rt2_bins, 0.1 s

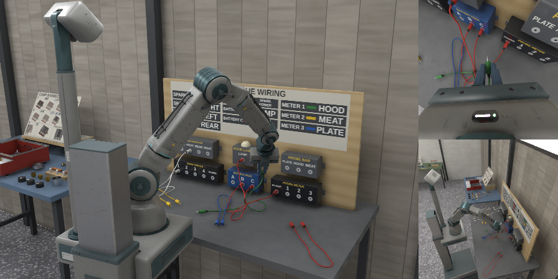R 552 -258 180, 47 22 -85, 41 -91 -2, 12. Camera -1039 -737 773, 88 40 -27, 41 -91 -2

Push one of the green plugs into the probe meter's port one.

0 131 118 109 129 127 105 255
